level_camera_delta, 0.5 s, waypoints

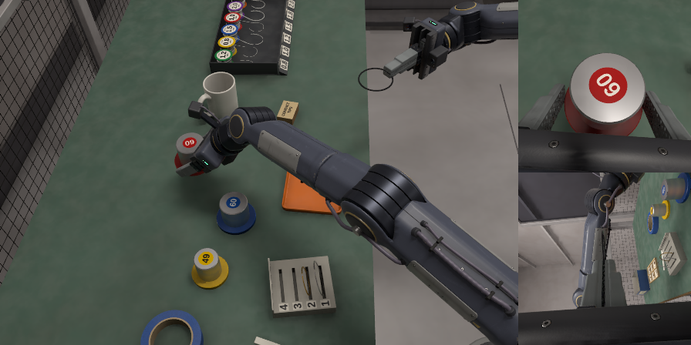R 206 690 802, -80 0 -60, 0 100 0, 1. L -210 836 731, -64 70 32, 44 0 90, 85. Camera 938, -6 78 63, 100 8 0

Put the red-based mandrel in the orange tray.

R500499498500500500499 L608469476500565500490
